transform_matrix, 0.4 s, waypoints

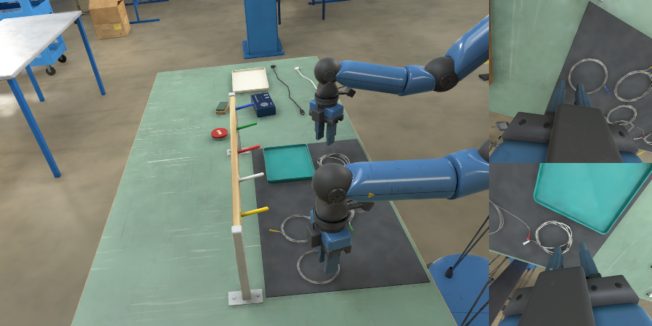R 651 -175 933, 0 0 -100, 68 -73 0, 34. L 683 302 923, 0 0 -100, 34 -94 0, 22. Camera 755 860 1614, 12 -80 -59, -99 -8 -9
right matrix: 0.730 0.683 0.002 0.651 0.683 -0.730 -0.004 -0.175 -0.001 0.004 -1.000 0.933; gripper: 0.034
left matrix: 0.941 0.340 0.001 0.683 0.340 -0.941 0.000 0.302 0.001 0.000 -1.000 0.923; gripper: 0.022

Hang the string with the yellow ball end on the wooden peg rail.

right matrix: 0.730 0.683 0.002 0.651 0.683 -0.730 -0.004 -0.175 -0.001 0.004 -1.000 0.906
left matrix: 0.941 0.340 0.002 0.683 0.340 -0.941 0.000 0.302 0.002 0.000 -1.000 0.891
